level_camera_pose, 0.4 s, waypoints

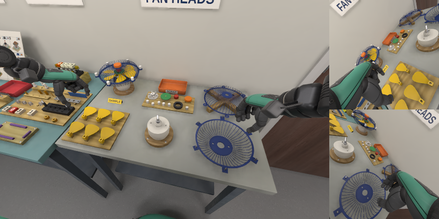R 248 343 268, 0 100 -1, -24 1 97, 30, tips 15 25 124, 21 69 125, 4 69 125, -12 70 122, -27 72 109. L -336 340 397, 0 100 -1, -60 -1 -80, 40, tips 15 -9 124, 15 -85 125, 6 -43 74, -10 -40 66, -22 -39 60. Base. Head 13 42. Camera 512, -1 72 70, 100 1 0
R562586317500600499476501597030t500500500i500500500m500500500r500500500l500500500 L416585349500600499440499420040t500500500i500500500m500500500r500500500l500500500 B500500500 E500500

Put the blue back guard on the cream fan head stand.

R567591326494598482510518598030 Lt500499500l500500499
